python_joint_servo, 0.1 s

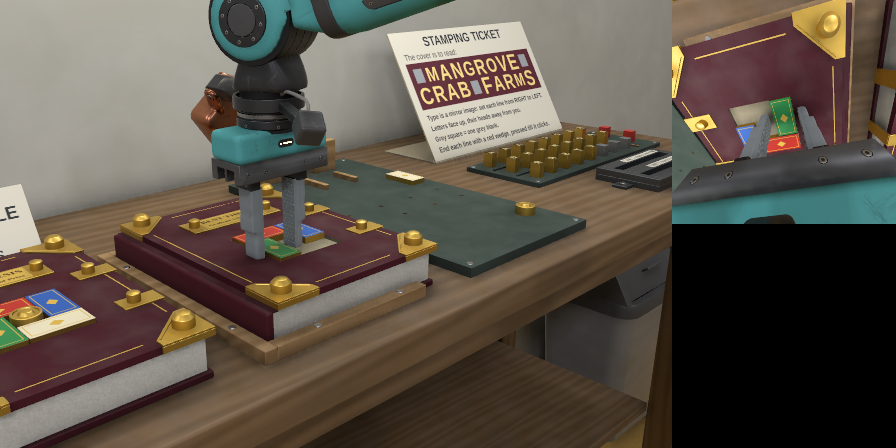R joints -23 5 102 0 72 24, 651 244 46, 0 0 -100, 2 100 0, 39. Base. Camera 78 704 315, 68 -65 -32, -69 -72 -1
arm.servo_j([-0.394, 0.092, 1.787, -0.004, 1.258, 0.413])
arm.gripper.move(0.039)
base.move(0.000, 0.000, 0.000)

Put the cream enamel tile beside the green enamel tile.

arm.servo_j([-0.390, 0.088, 1.771, -0.004, 1.279, 0.408])
